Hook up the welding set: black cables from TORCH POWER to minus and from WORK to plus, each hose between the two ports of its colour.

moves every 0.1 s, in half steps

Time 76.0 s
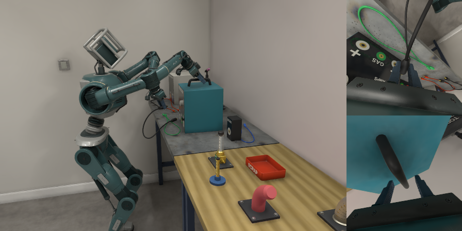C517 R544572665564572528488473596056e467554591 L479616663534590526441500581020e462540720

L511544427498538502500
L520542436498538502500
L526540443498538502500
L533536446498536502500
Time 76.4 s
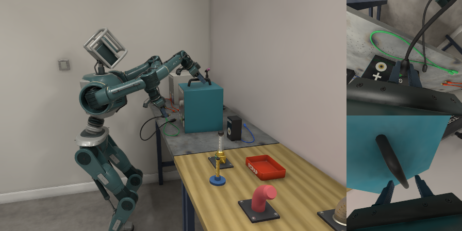C517 R544572665564572528488473596056e467554591 L482626648539591515466499594020e467547710

L538534454498532502500
L540536462498530502500e508522483
L544532478500520500500e507520491
L543526492500510500500e508522497
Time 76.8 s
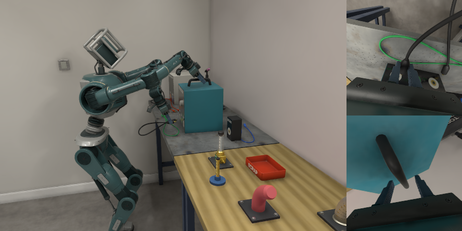C517 R544572665564572528488473596056e467554591 L491633640540592506486499599020e469553707

L532518499498504500500
L520510502
L508504501
hold
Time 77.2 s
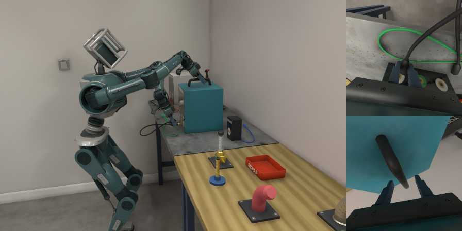C517 R544572665564572528488473596056e467553591 L495636640540592505488500599020e470555707

hold
hold
hold
R500498502500500500460 L509498493500502502500
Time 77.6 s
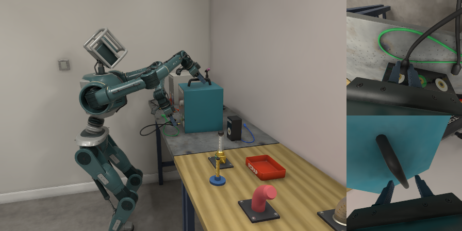C517 R544572665564572528488473595055e467553591 L496636640540592505488500599020e470555707

R500498504500500500460 L517498488500504504500
R498498502500500500460 L521498492
R500498500500500500460 L520500498
R500498500500500500467 L516500500
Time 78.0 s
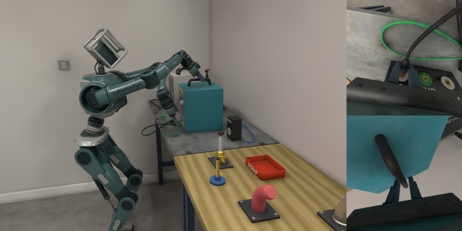C517 R544571665564572528488473595019e467553591 L500636638538592504490500599020e470557706

L514500503
R498502502 L514498503
R498504500 L518498502500500498500
R496506500
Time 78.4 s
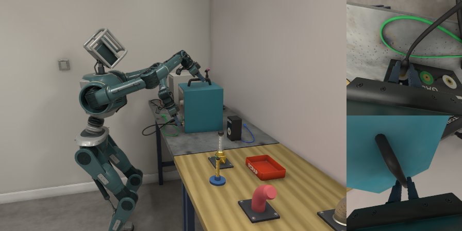C517 R544571665564572528489473596016e467553591 L502636639538593505490499599020e471557706

L512498501500500496500
hold
hold
R494512499 L524498502499500494500
R492516497 L536498502
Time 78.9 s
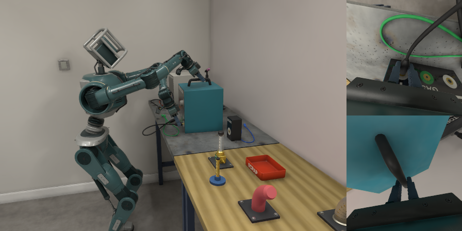C517 R544571665564571528488472595016e467553591 L503636639539592505490499599020e471558706

R490522497 L541498504499500494500
R487526495 L547498505499500490500e500500498
L541498504
hold
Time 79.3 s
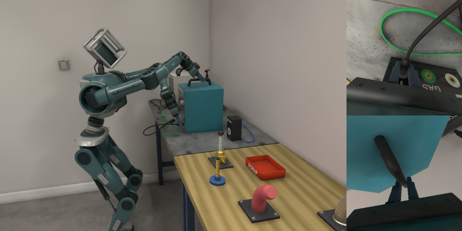C517 R544571665567569529488471595016e467554589 L505636639538592504490499599020e471558706

L539498504
L537498504
R492516497 L522498504499500494500
R494508501 L506498501500502496500
